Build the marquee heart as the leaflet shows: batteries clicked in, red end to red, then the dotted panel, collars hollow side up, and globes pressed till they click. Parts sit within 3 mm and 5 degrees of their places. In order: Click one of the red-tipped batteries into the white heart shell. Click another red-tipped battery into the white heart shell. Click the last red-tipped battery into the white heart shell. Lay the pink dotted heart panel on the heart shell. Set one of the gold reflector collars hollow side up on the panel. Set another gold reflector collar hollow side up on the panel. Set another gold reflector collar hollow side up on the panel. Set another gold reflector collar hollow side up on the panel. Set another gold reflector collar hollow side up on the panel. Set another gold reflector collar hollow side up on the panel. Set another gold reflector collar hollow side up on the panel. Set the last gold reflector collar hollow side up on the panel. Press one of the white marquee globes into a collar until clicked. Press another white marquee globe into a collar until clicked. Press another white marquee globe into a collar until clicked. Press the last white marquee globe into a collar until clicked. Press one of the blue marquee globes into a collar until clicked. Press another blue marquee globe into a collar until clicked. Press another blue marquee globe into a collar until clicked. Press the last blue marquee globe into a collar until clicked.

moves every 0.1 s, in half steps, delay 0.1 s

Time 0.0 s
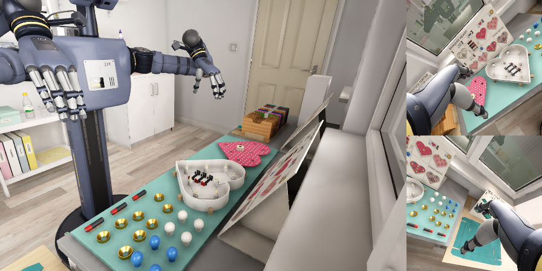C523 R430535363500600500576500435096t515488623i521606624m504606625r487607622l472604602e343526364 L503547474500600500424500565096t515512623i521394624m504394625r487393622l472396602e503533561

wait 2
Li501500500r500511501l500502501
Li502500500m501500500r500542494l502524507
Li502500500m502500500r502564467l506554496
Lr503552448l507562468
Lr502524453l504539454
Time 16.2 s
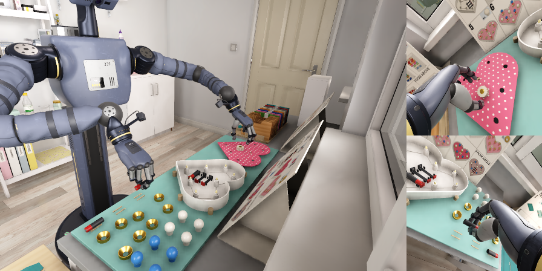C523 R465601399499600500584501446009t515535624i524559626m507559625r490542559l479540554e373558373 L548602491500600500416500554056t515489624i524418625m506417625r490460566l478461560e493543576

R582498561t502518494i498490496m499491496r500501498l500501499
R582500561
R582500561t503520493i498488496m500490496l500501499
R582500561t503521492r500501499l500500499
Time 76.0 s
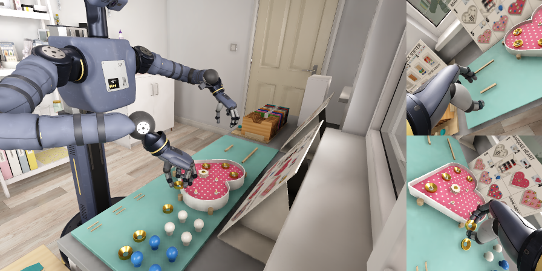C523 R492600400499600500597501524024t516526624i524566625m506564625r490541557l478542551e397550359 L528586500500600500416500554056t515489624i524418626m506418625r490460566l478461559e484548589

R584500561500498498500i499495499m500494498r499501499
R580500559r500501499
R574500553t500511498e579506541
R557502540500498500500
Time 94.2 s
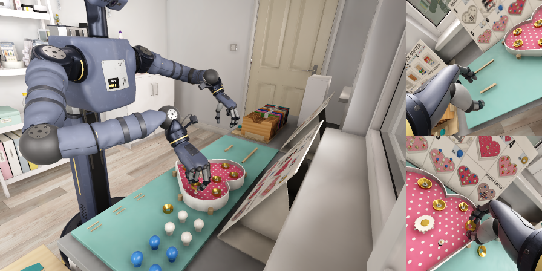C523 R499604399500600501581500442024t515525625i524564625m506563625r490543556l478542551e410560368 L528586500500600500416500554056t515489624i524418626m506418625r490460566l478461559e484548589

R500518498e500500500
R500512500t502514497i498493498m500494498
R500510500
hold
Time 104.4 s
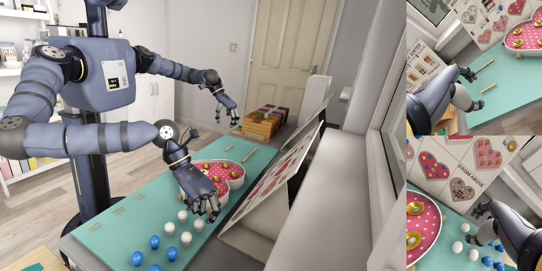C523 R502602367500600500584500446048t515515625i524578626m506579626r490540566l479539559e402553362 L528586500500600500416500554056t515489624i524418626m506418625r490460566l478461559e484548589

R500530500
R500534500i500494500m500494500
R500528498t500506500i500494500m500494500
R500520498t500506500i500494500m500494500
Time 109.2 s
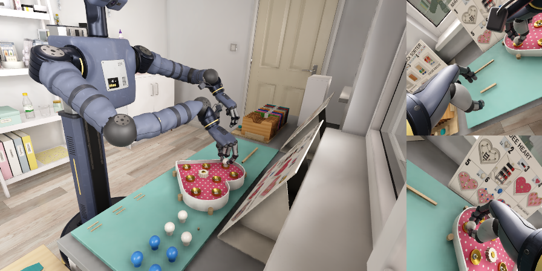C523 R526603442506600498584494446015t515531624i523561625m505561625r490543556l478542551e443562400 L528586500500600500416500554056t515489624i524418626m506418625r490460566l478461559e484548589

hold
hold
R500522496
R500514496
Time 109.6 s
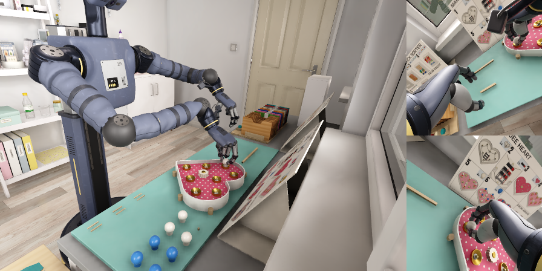C523 R526603442506600498584494446015t515531624i523562625m505561625r490543555l478542550e443562400 L528586500500600500416500554056t515489624i524418626m506418625r490460566l478461559e484548589

R500512498
hold
hold
R500508498t501513496i499494498m500494497
R500502498t500499500i500499500m500499500
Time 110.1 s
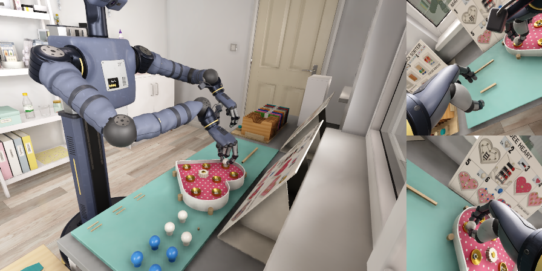C523 R526603442505600498584495446016t515530624i523562625m505561625r490543555l478542550e443562400 L528586500500600500416500554056t515489624i524418626m506418625r490460566l478461559e484548589

R500502498t500498500i500501500m500501500
Rt500497500i500503500m500503500
R498500498t500497500i500504500m500504500
R498498498t500493500i500509500m500510500r500499502l500499501
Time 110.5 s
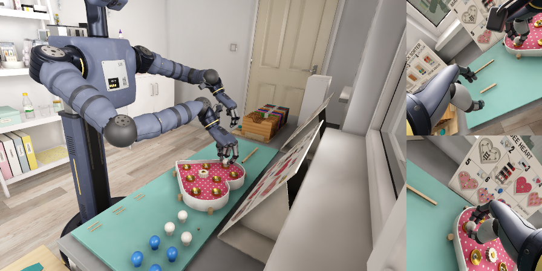C523 R526603441505600498584495446022t515527624i523565625m505564625r490543555l478542550e443562400 L528586500500600500416500554056t515489624i524418626m506418625r490460566l478461559e484548589

R500488500t500488500i500514500m501515500r500498506l500498505
R500478498t500490500i500511500m501512500l500499504e506486494
R491472483l501498504e497484478
R480472463i500502500r500500502l501499504e484488463
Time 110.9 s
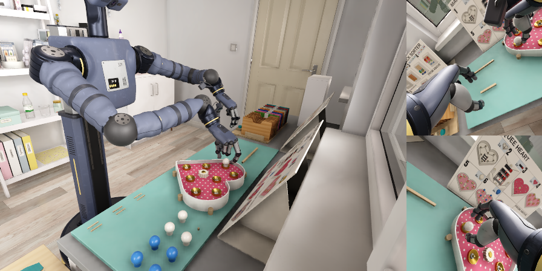C523 R525598439505600498584495446047t515516624i524578625m506578625r490541561l479539555e443560398 L529586500500600500416500554056t515489624i524418626m506418625r490460566l478461559e484548589

R466480438r500500502l501499504e464494444
R454492417r500500502l500500503e447498429
R450500409502500502500r500500502
R450502409r500500502l500500501
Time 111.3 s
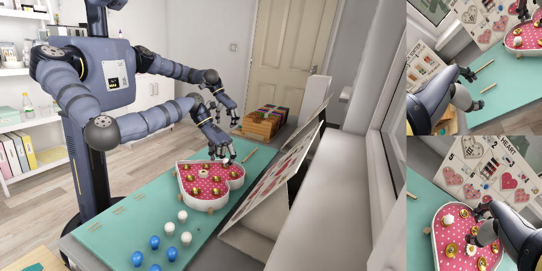C523 R516596423505600499584495446048t515515624i524578625m506578625r490541564l479539559e432559384 L528586499500600500416500554056t515489624i524418626m506418625r490460566l478461559e484548589

R450500409500500504500r500500502
R450500409e432486440
R450500409e428482443
R452500409502500502500
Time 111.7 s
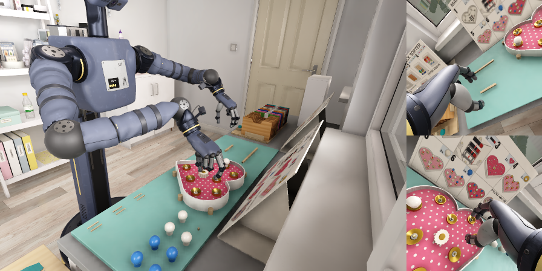C523 R505597403503600499584497446048t515515624i524578625m506578625r490540565l479539559e417557370 L528586500500600500416500554056t515489624i524418626m506418625r490460566l478461559e484548590

R452500411502500504500
R450500411
R450504411500500502500
R454510415500500502500
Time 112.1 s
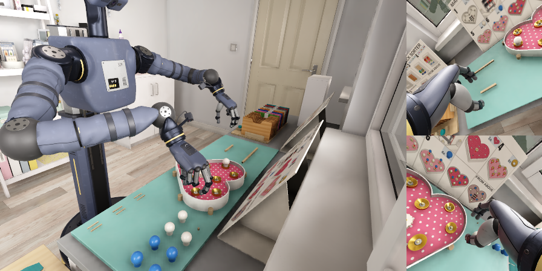C523 R493597381501600500584499446048t515515624i524578625m506578625r490540565l479539559e400553361 L528586500500600500416500554056t515489624i524418626m506418625r490460566l478461559e484548590

R468524440e453484483
R484530469
R495522490500500502500
hold
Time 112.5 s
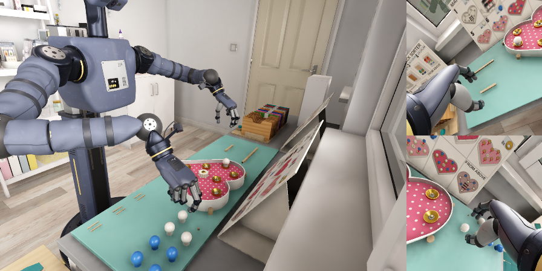C523 R490602375500600500584500446048t515515624i524578625m506578625r490540565l479539559e393552359 L528586500500600500416500554056t515489624i524418626m506418625r490460566l478461559e484548589

hold
hold
hold
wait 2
R502514500t500505500i500495500m501495500
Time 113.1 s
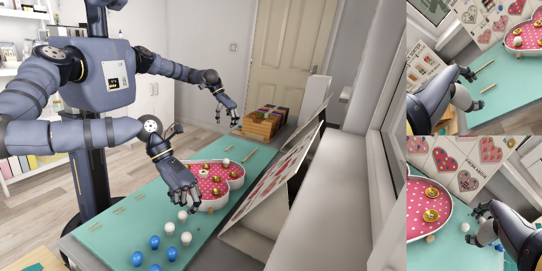C523 R490602375500600500584500446048t515515624i524578625m506578625r490540565l479539559e393552359 L528586500500600500416500554056t515489624i524418626m506418625r490460566l478461559e484548589

R502530500
R502534500
R502528500t500504500i500495500m500495500
R500520500500500498500
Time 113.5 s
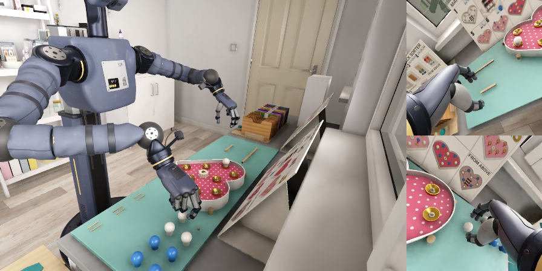C523 R491608375500600500584500446037t515520624i524573625m507572625r490540565l479539559e394554360 L528586499500600500416500554056t515489624i524418626m506418625r490460566l478461559e484548589

R498512500t500503500i500496500m500495500
R498506500t500504500i500495500m500495500
Rm500495500
Rt500504500i500495500m500495500
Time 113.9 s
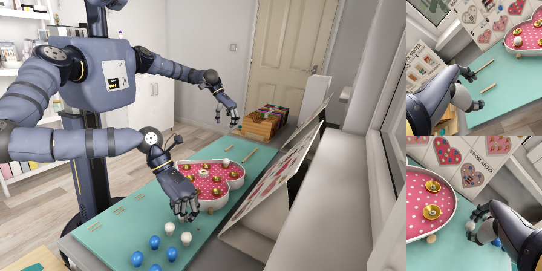C523 R490610375500600500584500446026t515525624i524566625m507565625r490540565l479539559e393555360 L528586500500600500416500554056t515489624i524418626m506418625r490460566l478461559e484548589

Rt500504500i500495500m500495500
Rt500504500i500495500m500495500
Rt500504500i500495500m500495500
Rt500501500i500499500m499500500
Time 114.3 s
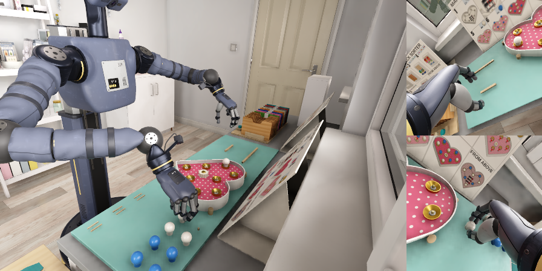C523 R491610375500600500584500446019t515527625i524562626m507561626r490540565l479539559e393555360 L528586500500600500416500554056t515489624i524418626m506418625r490460566l478461559e484548589

R500498500t500505499i500498499m500498499
R500492500t501511497i499496498m500497498r500500497l500500498
R500482500t501514496i499494498m500494497l501500497
R500466502
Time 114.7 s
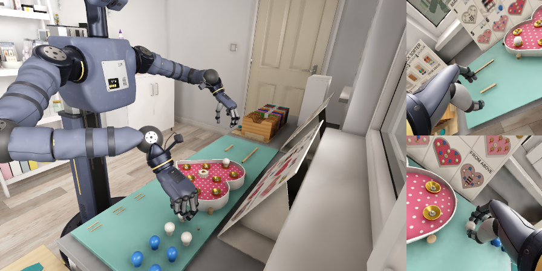C523 R491608375500600500584500446017t515529624i524562625m507561625r490541563l479539558e393555360 L528586500500600500416500554056t515489624i524418626m506418625r490460566l478461559e484548589

R501454510i499493498m499494498r500500497l501501497
R500450536
R498454564r500500497l500500498
R498472584r500500497l500500498
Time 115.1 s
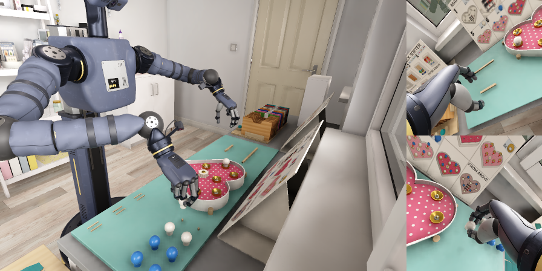C523 R490597385501600500584499446017t515529624i524561625m506561625r491540560l479540555e396553360 L528586500500600500416500554056t515489624i524418626m506418625r490460566l478461559e484548589

R498490594e543514517
R496500598r499501497l500501498e549514521
R498500596
R498500596
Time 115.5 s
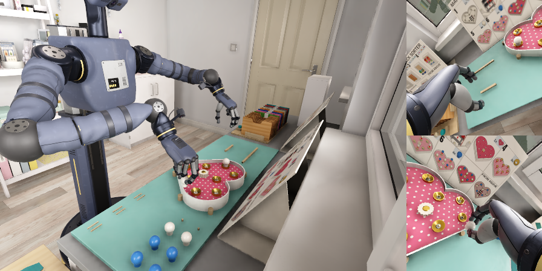C523 R490597403501600500584499446017t515529624i524561625m506561625r490541557l479540552e406557365 L528586500500600500416500554056t515489624i524418626m506418625r490460566l478461559e484548589

R496500596r500501499l500501499
R496500596
R498502594
R497502582r500502499l500501499e553516545
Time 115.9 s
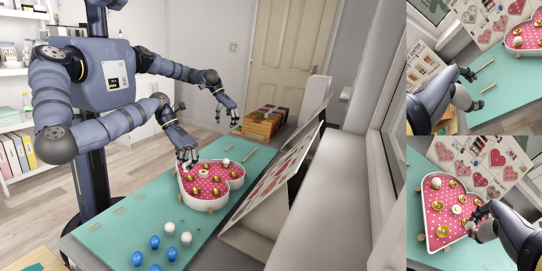C523 R489597427501600500584499446017t515529624i524561625m506561625r490542556l478541551e419563374 L528586500500600500416500554056t515489624i524418626m506418625r490460566l478461559e484548589

R498502564
R499506544
R498510526
R499506512
